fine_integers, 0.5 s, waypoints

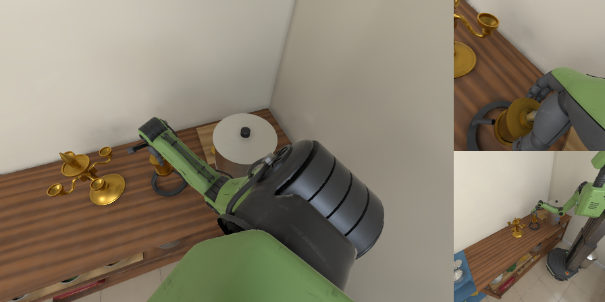R 569 -194 203, -16 12 -98, 94 -29 -18, 63, tips 14 6 125, 24 84 126, 6 85 125, -10 40 61. Base. Camera 95 -56 846, 35 -44 -83, -78 -63 0
56898,-19434,20262,-23827,-17430,858,6310,1416,633,12461,2415,8435,12569,643,8453,12534,-987,4013,6066,0,0,0

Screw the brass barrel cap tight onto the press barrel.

56742,-19560,20262,-26011,-10307,-3915,4838,1629,1849,12458,2371,7890,12552,645,7810,12504,-986,4114,5674,6,0,8
